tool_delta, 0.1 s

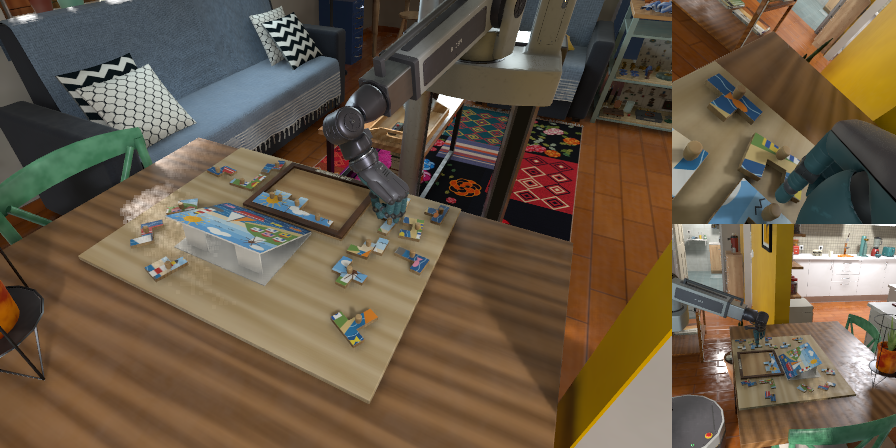R 119 553 718, 0 100 0, 88 0 -47, 7, tips 15 29 122, 15 66 123, 6 36 87, -9 31 78, -19 32 70. Base. Camera 596, 0 63 78, 100 0 0

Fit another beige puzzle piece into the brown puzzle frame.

R500500504500500500501t500500500i500500500m500500500r500500500l500500500
